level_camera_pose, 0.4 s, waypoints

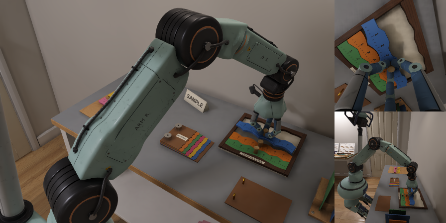R 314 615 709, 5 100 8, 99 -4 -10, 8, tips 0 -9 146, 10 5 145, -13 8 146. Base. Camera 665, -1 60 80, 100 2 0
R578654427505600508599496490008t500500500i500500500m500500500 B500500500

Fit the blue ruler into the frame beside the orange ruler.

R578654427504600507600496499000t498509496i493496496m516490489
